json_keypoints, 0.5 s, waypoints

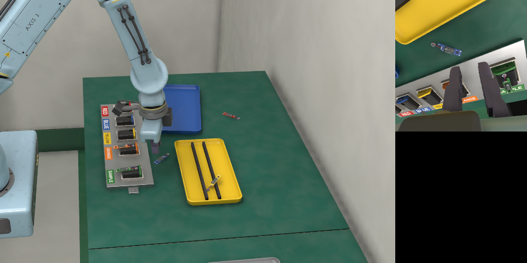R 476 110 70, 10 5 -99, -25 -96 -7, 21. Camera 320 -1234 960, 16 83 -53, 99 -16 4
{"arm": {"points": [463.6, 103.6, 189.3, 480.9, 129.3, 71.6, 470.5, 89.8, 68.6]}}

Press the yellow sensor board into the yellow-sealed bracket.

{"arm": {"points": [540.3, 19.4, 172.2, 600.8, 34.9, 67.7, 573.2, 7.2, 55.6]}}
